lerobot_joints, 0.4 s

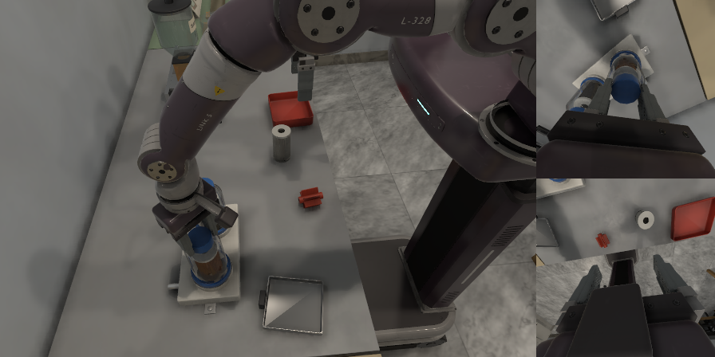R joints -16 10 24 124 0 22 16, 332 -114 302, 0 0 -100, 0 -100 0, 94. L joints -2 60 15 67 0 38 -46, 560 172 173, 1 0 -100, 73 68 0, 46. Torso joints 853. Base. Camera 430 506 709, -1 -65 -76, -100 8 -5
{"right_j1.pos": -15.7, "right_j2.pos": 10.0, "right_j3.pos": 24.4, "right_j4.pos": 123.7, "right_j5.pos": -0.1, "right_j6.pos": 21.8, "right_j7.pos": 15.8, "right_grip.pos": 100, "left_j1.pos": -1.8, "left_j2.pos": 59.5, "left_j3.pos": 14.6, "left_j4.pos": 67.0, "left_j5.pos": 0.3, "left_j6.pos": 38.4, "left_j7.pos": -45.5, "left_grip.pos": 49, "t1.pos": 853.4, "forward.pos": 0.0, "left.pos": 0.0, "turn_left.pos": 0.0}

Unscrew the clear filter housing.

{"right_j1.pos": -15.8, "right_j2.pos": 9.9, "right_j3.pos": 24.5, "right_j4.pos": 123.8, "right_j5.pos": -0.1, "right_j6.pos": 21.8, "right_j7.pos": 15.9, "right_grip.pos": 100, "left_j1.pos": -1.7, "left_j2.pos": 58.9, "left_j3.pos": 15.3, "left_j4.pos": 67.4, "left_j5.pos": 0.4, "left_j6.pos": 38.0, "left_j7.pos": 4.5, "left_grip.pos": 39, "t1.pos": 853.4, "forward.pos": 0.1, "left.pos": 0.1, "turn_left.pos": 0.0}
